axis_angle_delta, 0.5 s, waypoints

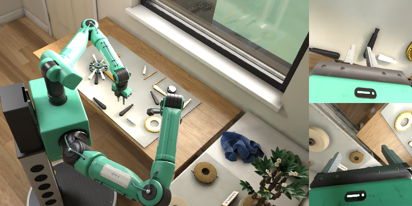R 478 -281 1110, 1 0 -100, 22 98 1, 110. L 412 188 849, 1 0 -100, 53 -85 0, 29. Base. Camera 12 -1039 2317, 29 59 -75, 92 -38 6

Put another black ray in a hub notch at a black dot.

right position: 0.0 0.0 0.0
left position: 1.0 -3.7 -2.0; rotation: -0.02 -0.05 -1.00 5.0
base: 0.0 0.0 0.0
